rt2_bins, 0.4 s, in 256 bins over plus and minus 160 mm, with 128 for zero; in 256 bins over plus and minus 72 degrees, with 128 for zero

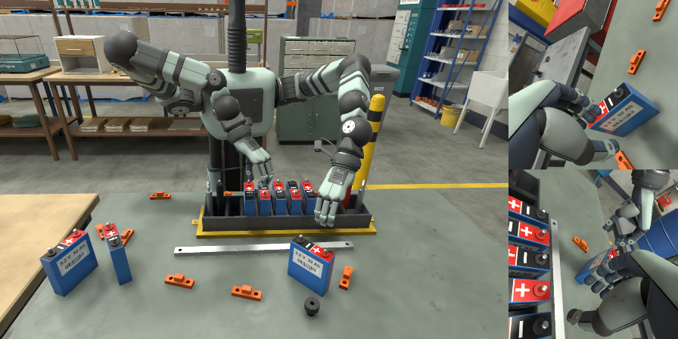R 462 -49 183, 3 1 -100, 84 55 3, 33, tips 13 16 104, 18 62 105, 3 62 105, -11 62 102. L 628 59 163, 0 0 -100, -64 77 0, 33, tips 13 -17 105, 17 -62 105, 3 -62 105, -11 -63 102. Base. Camera 1097 -266 572, -84 27 -47, 30 95 2

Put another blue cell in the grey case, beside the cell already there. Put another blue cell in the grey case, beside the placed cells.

0 138 42 128 128 129 74 149 128 128 128 128 128 128 128 128 128 128 128 128 153 94 122 128 128 113 149 128 128 128 128 128 128 128 128 128 128 128 128 128 128 128
